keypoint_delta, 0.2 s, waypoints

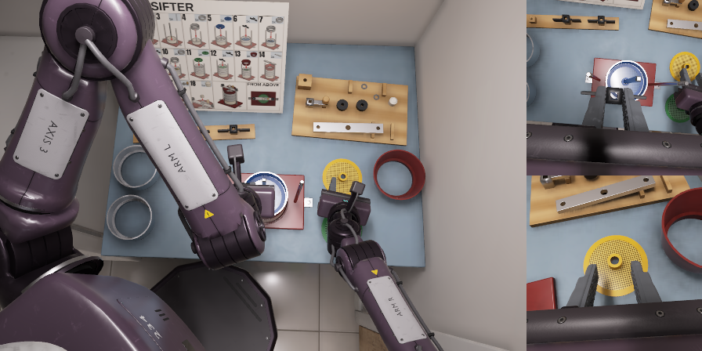R 191 1057 238, 15 70 69, 98 1 -21, 40. L -39 828 181, 1 91 42, 100 0 -3, 19. Base. Camera 1109, 0 97 24, 100 0 0

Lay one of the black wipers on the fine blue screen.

R500500501 L509506499482500500521501499 B500500500
